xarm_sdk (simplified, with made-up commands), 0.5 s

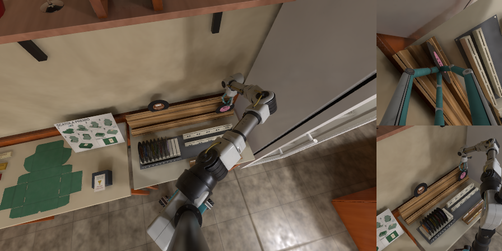R 243 -812 193, 0 0 -100, 9 100 0, 0, tips 0 -4 198, 6 4 200, -4 3 198. Base. Head -49 64. Camera 13 -62 1270, 29 -32 -90, -75 -66 0
arm.set_servo_cartesian([243.2, -812.5, 192.7, -179.9, 0.0, 174.6])
arm.set_gripper_position(0)
arm.move_thumb(0.0, -3.9, 198.5)
arm.move_index(5.8, 4.2, 199.5)
arm.move_middle(-4.2, 2.6, 198.4)
base.move(0.0, 0.0, 0.0)
head.move(-48.7, 64.2)

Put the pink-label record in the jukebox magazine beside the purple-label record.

arm.set_servo_cartesian([246.7, -799.1, 273.2, -179.9, 0.0, 176.1])
arm.set_gripper_position(122)
arm.move_thumb(0.0, 13.6, 190.7)
arm.move_index(-19.2, -10.8, 186.5)
arm.move_middle(18.5, -10.1, 186.4)
base.move(0.1, 0.1, 0.0)
head.move(-48.6, 64.2)
